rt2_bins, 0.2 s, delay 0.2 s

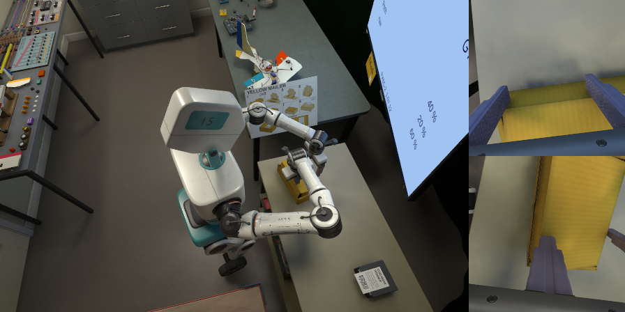R 419 -110 135, 14 0 -99, 99 -2 14, 0. L 559 -40 60, 5 0 -100, -3 -100 0, 112. Base. Camera -8 -513 1303, 16 49 -86, 91 -41 -7

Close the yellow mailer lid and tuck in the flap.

0 128 128 119 128 128 128 255 128 128 127 128 128 128 33 128 128 128
